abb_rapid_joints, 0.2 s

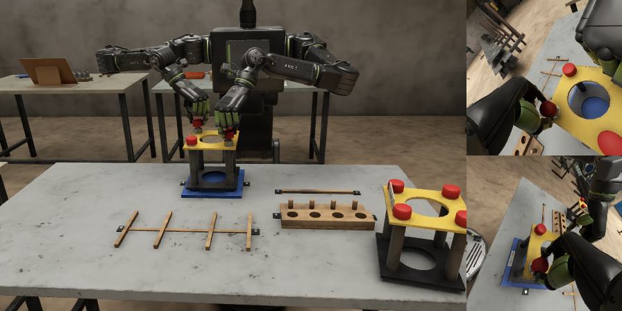R joints 83 65 -79 124 99 -60 -15, 380 -156 1005, 0 0 -100, 31 95 0, 17, tips 16 23 124, 16 65 126, 6 45 63, -10 43 56, -22 42 51. L joints 77 19 -73 100 56 -76 40, 495 -47 1004, 1 1 -100, -79 62 0, 17, tips 14 -24 124, 15 -66 125, 7 -45 63, -10 -43 56, -22 -42 50. Torso joints 433. Base. Camera 1504 53 1359, -92 -8 -39, -7 100 -3
T_ROB_R: MoveAbsJ [82.9,64.6,-79.3,124.0,98.8,-59.6,-15.3], vmax, fine, tool0;
T_ROB_R: g_MoveTo 17.1;
T_ROB_R: Set_thumb [16.5,23.2,124.4];
T_ROB_R: Set_index [15.5,65.3,125.5];
T_ROB_R: Set_middle [6.4,45.3,63.1];
T_ROB_R: Set_ring [-10.3,42.9,56.2];
T_ROB_R: Set_little [-21.9,41.6,51.2];
T_ROB_L: MoveAbsJ [77.2,18.8,-72.6,100.1,55.9,-76.3,39.6], vmax, fine, tool0;
T_ROB_L: g_MoveTo 16.8;
T_ROB_L: Set_thumb [13.8,-23.8,124.1];
T_ROB_L: Set_index [14.8,-66.3,124.9];
T_ROB_L: Set_middle [6.6,-45.0,62.8];
T_ROB_L: Set_ring [-10.3,-43.0,55.5];
T_ROB_L: Set_little [-21.9,-41.9,50.4];
Set_torso [432.7];
Set_base [0.0,0.0,0.0];

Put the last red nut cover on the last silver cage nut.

T_ROB_R: MoveAbsJ [81.7,64.7,-79.8,124.0,97.8,-58.5,-15.6], vmax, fine, tool0;
T_ROB_R: g_MoveTo 2.0;
T_ROB_R: Set_thumb [18.1,41.1,120.3];
T_ROB_R: Set_index [17.6,47.9,119.8];
T_ROB_R: Set_middle [6.4,44.8,63.3];
T_ROB_R: Set_ring [-10.7,42.4,55.6];
T_ROB_R: Set_little [-21.3,40.9,51.3];
T_ROB_L: MoveAbsJ [76.1,18.9,-73.2,100.1,54.9,-75.5,39.6], vmax, fine, tool0;
T_ROB_L: g_MoveTo 1.5;
T_ROB_L: Set_thumb [15.0,-40.7,120.2];
T_ROB_L: Set_index [17.5,-50.9,120.6];
T_ROB_L: Set_middle [6.6,-44.5,63.2];
T_ROB_L: Set_ring [-10.6,-42.4,56.0];
T_ROB_L: Set_little [-21.5,-41.9,50.4];
Set_base [-0.1,-0.1,0.0];
